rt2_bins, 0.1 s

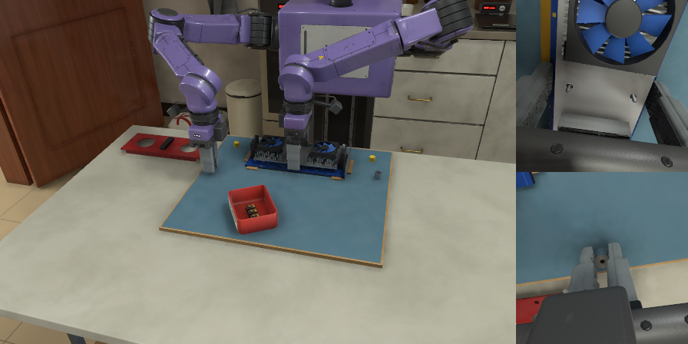R 533 -237 30, 0 0 -100, 100 0 0, 15. L 439 -36 32, 0 0 -100, 100 0 0, 94. Base. Camera 1385 177 610, -79 -27 -54, -29 95 -5

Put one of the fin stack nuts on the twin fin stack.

0 127 130 134 128 128 136 255 128 129 138 128 128 128 0 128 128 128
